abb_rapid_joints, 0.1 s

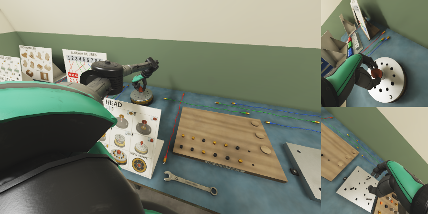R joints 70 47 -40 75 73 -81 -12, 601 -301 307, 1 0 -100, 87 50 1, 31, tips 15 23 124, 24 70 125, 6 70 125, -10 40 66, -21 39 60. L joints 79 52 -93 37 58 -82 103, 490 653 101, 0 1 -100, 36 -93 -1, 26, tips 16 -27 124, 25 -68 126, 6 -68 125, -10 -40 63, -21 -40 57. Torso joints 371. Base. Head 43 40. Camera 72 59 557, 54 52 -66, 69 -73 -2
T_ROB_R: MoveAbsJ [70.4,47.1,-40.4,75.5,73.4,-80.9,-12.5], vmax, fine, tool0;
T_ROB_R: g_MoveTo 31.4;
T_ROB_R: Set_thumb [14.6,23.3,124.4];
T_ROB_R: Set_index [23.7,69.5,125.1];
T_ROB_R: Set_middle [5.9,69.9,124.9];
T_ROB_R: Set_ring [-9.9,40.4,65.7];
T_ROB_R: Set_little [-21.4,38.6,59.8];
T_ROB_L: MoveAbsJ [78.9,52.4,-92.8,37.4,57.8,-82.4,102.9], vmax, fine, tool0;
T_ROB_L: g_MoveTo 25.8;
T_ROB_L: Set_thumb [15.7,-27.2,124.0];
T_ROB_L: Set_index [24.6,-68.1,125.7];
T_ROB_L: Set_middle [6.4,-67.9,125.1];
T_ROB_L: Set_ring [-9.6,-40.0,62.7];
T_ROB_L: Set_little [-20.9,-39.5,56.8];
Set_torso [371.2];
Set_base [0.0,0.0,0.0];
Set_head [43.4,40.4];

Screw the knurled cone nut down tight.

T_ROB_R: MoveAbsJ [70.3,47.2,-40.4,75.8,73.4,-80.9,-12.3], vmax, fine, tool0;
T_ROB_R: Set_thumb [14.5,23.4,123.7];
T_ROB_R: Set_ring [-10.0,40.4,65.7];
T_ROB_R: Set_little [-21.1,38.6,59.9];
T_ROB_L: MoveAbsJ [79.3,61.5,-94.0,52.2,55.7,-76.0,96.8], vmax, fine, tool0;
T_ROB_L: g_MoveTo 10.9;
T_ROB_L: Set_thumb [16.6,-46.9,118.0];
T_ROB_L: Set_index [22.8,-56.3,122.9];
T_ROB_L: Set_middle [6.2,-58.2,121.7];
T_ROB_L: Set_ring [-9.7,-40.0,60.4];
T_ROB_L: Set_little [-20.9,-39.6,54.8];
Set_base [-0.1,0.0,0.0];
